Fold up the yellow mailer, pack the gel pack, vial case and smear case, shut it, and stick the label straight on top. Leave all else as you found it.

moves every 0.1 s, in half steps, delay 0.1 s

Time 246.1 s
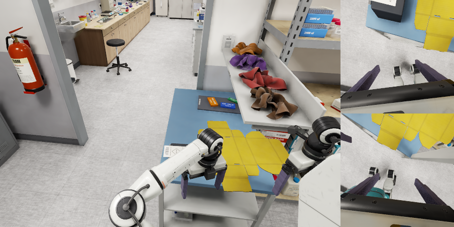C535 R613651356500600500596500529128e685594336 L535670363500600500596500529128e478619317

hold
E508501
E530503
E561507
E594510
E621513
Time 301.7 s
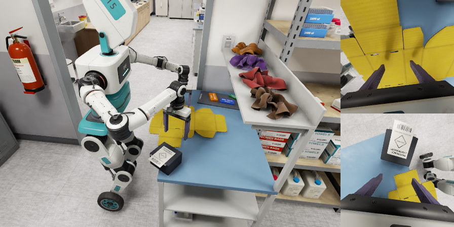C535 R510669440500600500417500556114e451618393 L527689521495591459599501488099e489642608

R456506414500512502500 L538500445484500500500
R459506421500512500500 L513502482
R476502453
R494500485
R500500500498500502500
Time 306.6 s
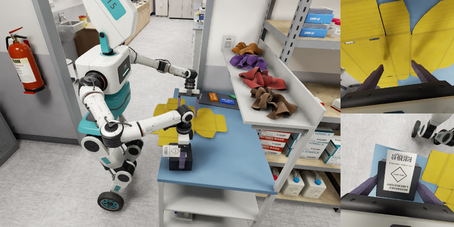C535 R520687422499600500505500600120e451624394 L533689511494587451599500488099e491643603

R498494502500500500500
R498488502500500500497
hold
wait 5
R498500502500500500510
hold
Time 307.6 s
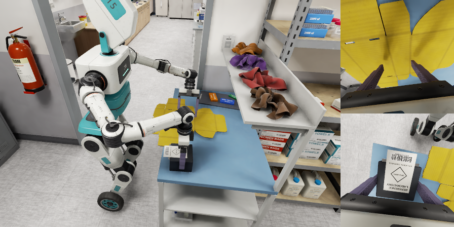C535 R521689422500600500506500600120e451625394 L533689511494587451599500488099e491643603

hold
hold
hold
R496504499
R498488498
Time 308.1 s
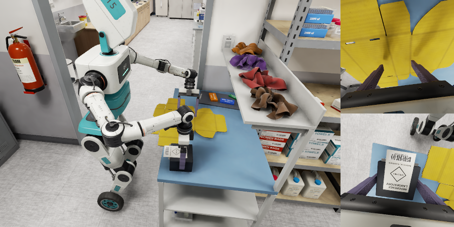C535 R521688422500600500506500600128e451625395 L533689512494587451599500488099e491643603

R498460498
R500438500
R500432500
R496436513502494500491
R491444532508484499500 L500500500
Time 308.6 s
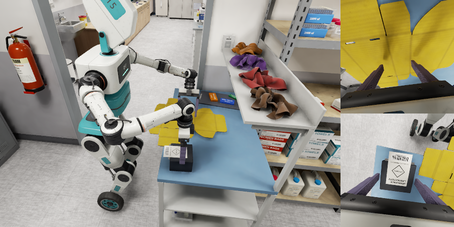C535 R520677422500600500506500600128e452621394 L533689512494587451599500488099e491643603

R485462557514472496474
R478488582517460491500
R475504597521454491460
R473508599523452490479
R472510595522452488481
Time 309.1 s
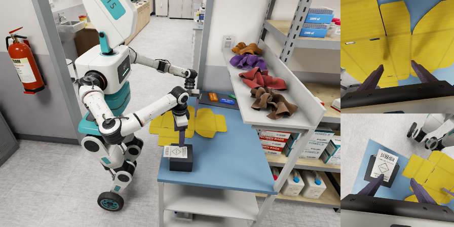C535 R515669443504599516471486595086e450621394 L533689512494587451599500488099e491643603

R469512590522454484500
R466516578521456480487
R462522565520458475500
R460524553520460471487
R459526547519462467500e435510474
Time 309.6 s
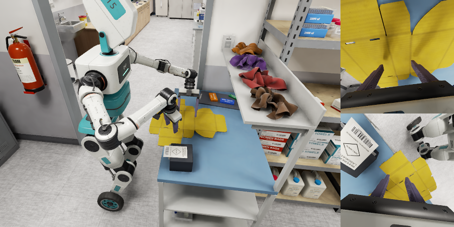C535 R507673463510593535435480573056e445626391 L533689512494587451599500488099e491643603

R458526543519462467487e431502472
R456526541519462467500
R456526541517464465487
R456524543517464465500
R454524544517464465491 L500506500
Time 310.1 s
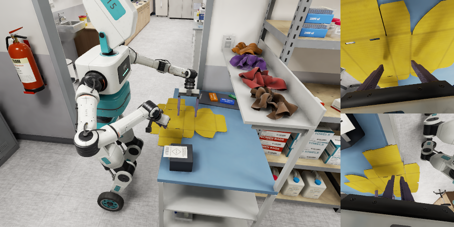C535 R495681475522580556409496542017e427628385 L533689512494587451599500488099e491643603

R452524544518464463500 L500516500
R448524545518468461494 L500524498
R442524545516474457500 L502526498
R439524548515478453500 L502526498
R437524548515486451500 L500526498
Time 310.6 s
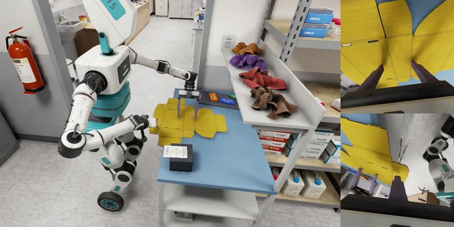C535 R479688489529558576406531512000e412628383 L533694511494587451599500488099e490645602

R452528540509494456500 L500526498
R478530530503496465500
R496530525498498472500
R499530522496500474500e455570525
R510534523496502474500e457574533
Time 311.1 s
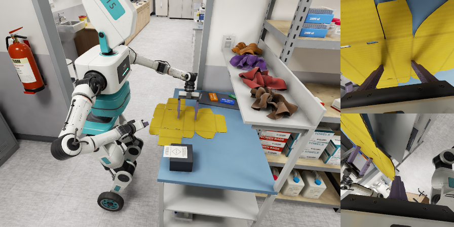C535 R470695498541542581420560509000e407636385 L533694511494586450599500488099e490645602

R533530531496502476500e478580540
R543512528498502484500 L500526498
R536482513
R529460504498500502500
R537448506501500504500
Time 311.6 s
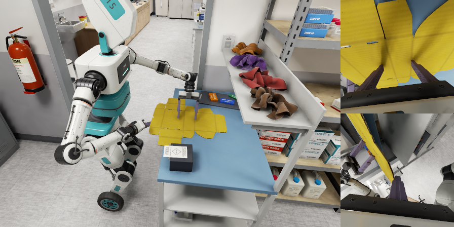C535 R476699505548536580432573508000e402651392 L533694511494586450599500488099e490645602

R544452509502502514500
R546462511503504532500
R543474514503504546500
R537484514504502552500
R534490513504502554500
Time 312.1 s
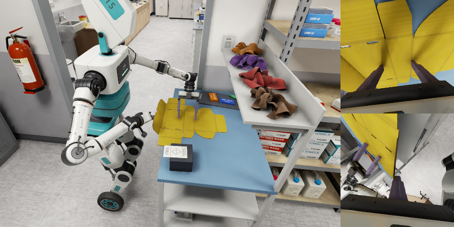C535 R483686505539547579416553510000e414653393 L533694511494587450599500488099e490645602

R534494509502502554500 L500526498
R537494506504500552500
R539494504504500552500
R545496503504502542500
R553498500504502524500
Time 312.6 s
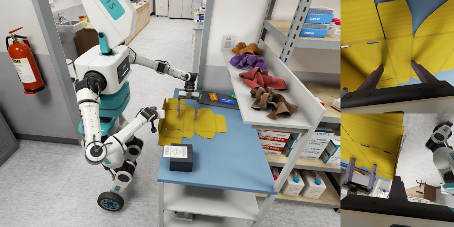C535 R490683506516559579401511511000e430655398 L533694511494586450599500488099e490645602

R554500498
R550502496502500502500
R536506494
R522504497
R512502496
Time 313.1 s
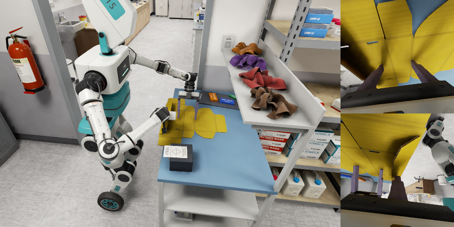C535 R501683506508559580401499511000e439657403 L533694511494586450599500488099e490645602

hold
hold
hold
R504498497498502498500
R480490499493502495500
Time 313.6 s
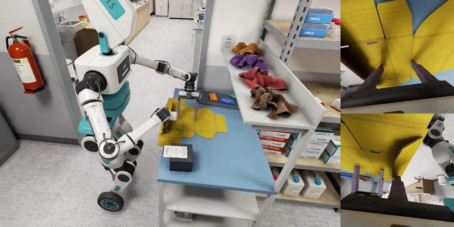C535 R501683506508559580401499511000e440657404 L533694511494586450599500488099e490645602

R452486501489502492510
R433498498483500482506
R428510493480500477516
R431522472481502481500
R438532451484502486532
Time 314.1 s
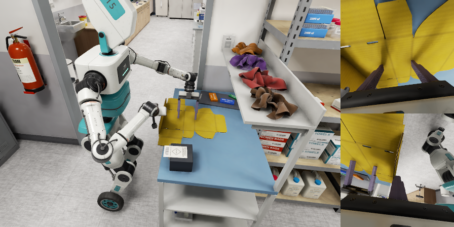C535 R486683505519568571402516512001e429652395 L533694511494586450599500488099e490645602

R453532430489500494500
R465530416492500499540
R470528412490502504523
R477524417490502504500
R514510445
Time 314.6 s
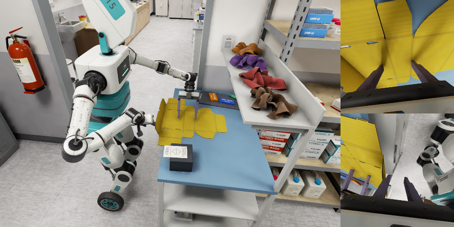C535 R474690484523574563403521512048e410630383 L533694511494586450599500488099e490645602

R553496476
R569488499
R567488514
R558492535
R545494552500500498491
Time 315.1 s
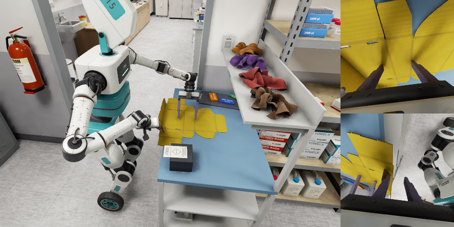C535 R485689480523575562403520511048e417637386 L533694511494586450599500488099e490645602

R526498563
R514500565500502500474
R502502550
R498502529
R500502512
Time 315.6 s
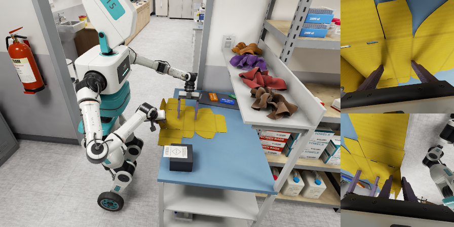C535 R491688496523575561403520512022e432651396 L533694511494586450599500488099e490645602

hold
hold
R502502500500498500490
R500502500500498500490
R500502500500500500490
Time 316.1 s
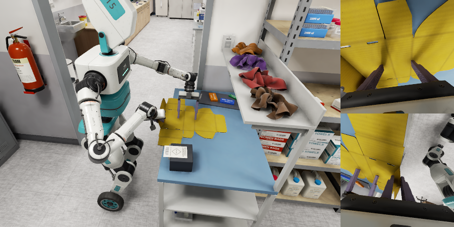C535 R491688497523575562403521511022e432652396 L533694511494586450599500488099e490645602

hold
R502502498500500502494
R502502498500500502494
R504502497500500500494
hold
